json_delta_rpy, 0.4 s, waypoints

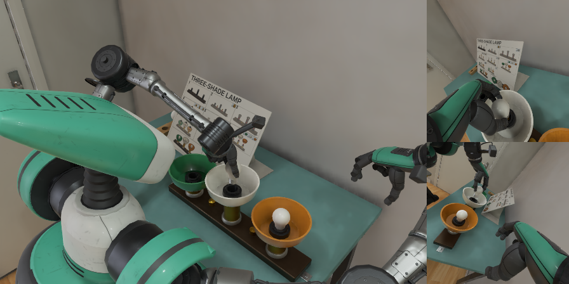R 540 -331 274, 2 14 -99, 18 97 14, 70, tips 15 5 124, 23 90 125, 6 89 125, -10 40 66, -21 39 60. L 415 -10 228, 26 -15 -95, -50 -87 0, 38, tips 15 -18 125, 24 -71 125, 6 -70 125, -10 -42 56, -22 -41 51. Base. Camera -137 -504 823, 57 59 -57, 71 -70 -1

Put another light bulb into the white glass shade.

{"right": {"position": {"x": -0.1, "y": 0.1, "z": 0.2}, "thumb": {"thumb_x": 0.1, "thumb_y": 0.1, "thumb_z": 0.0}, "middle": {"middle_x": 0.0, "middle_y": -0.2, "middle_z": 0.0}, "ring": {"ring_x": 0.0, "ring_y": 0.1, "ring_z": 0.0}, "little": {"little_x": 0.2, "little_y": -0.1, "little_z": 0.1}}, "left": {"position": {"x": 0.1, "y": 2.4, "z": -12.5}, "rotation": {"roll": -1.0, "pitch": 0.5, "yaw": 0.0}, "grip": 0.24, "thumb": {"thumb_x": 1.1, "thumb_y": -12.7, "thumb_z": -1.9}, "index": {"index_x": -0.9, "index_y": 7.3, "index_z": -1.6}, "middle": {"middle_x": 0.0, "middle_y": 5.4, "middle_z": -1.6}, "ring": {"ring_x": -0.5, "ring_y": 0.5, "ring_z": 0.5}, "little": {"little_x": 0.7, "little_y": 0.9, "little_z": 0.7}}}
